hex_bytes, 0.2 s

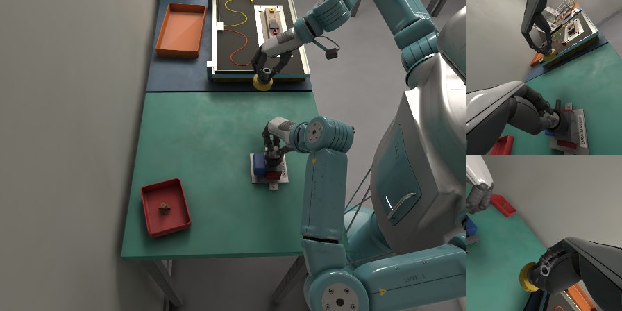R 107 616 678, -20 98 5, -97 -19 -17, 13, tips 16 31 124, 24 60 125, 6 59 125. L 129 667 460, -5 100 4, 62 6 -79, 3, tips 15 -38 124, 24 -55 126, 6 -58 125. Base. Camera 767, 2 84 55, 100 -3 0

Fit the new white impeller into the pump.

800800800800800800FFF8008008008008008008008008007FE80A82E800800800FFF800800800800800800800800800800800800
